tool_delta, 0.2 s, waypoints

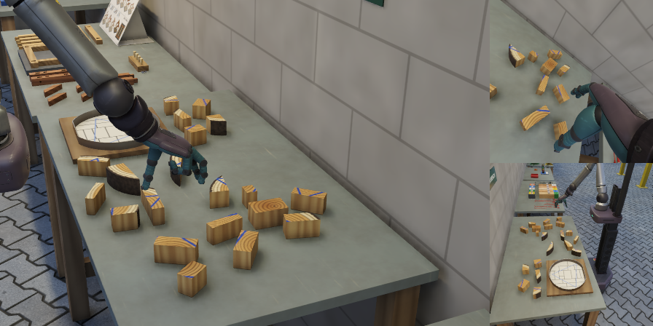R -146 667 1291, 0 100 0, 94 0 34, 96, tips 15 -12 123, 24 105 124, 6 106 125, -10 40 66, -22 39 60. Base. Camera 892, 0 44 90, 100 -1 0

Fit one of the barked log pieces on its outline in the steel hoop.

R500500528500500500500t500500500i499500500m500500500r500499500l501500500
